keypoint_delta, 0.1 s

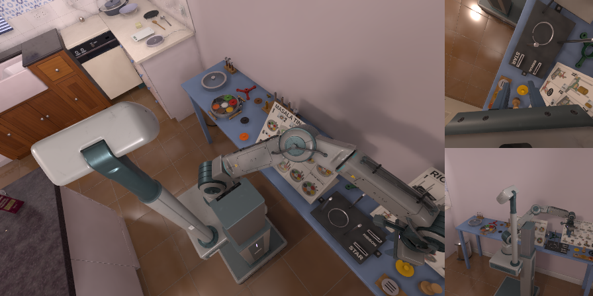R 389 769 95, 0 100 1, 43 -1 90, 34. Base. Camera 993, -15 82 55, 98 18 0

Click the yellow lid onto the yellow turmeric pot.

R500500501499499499499499499 B459500501
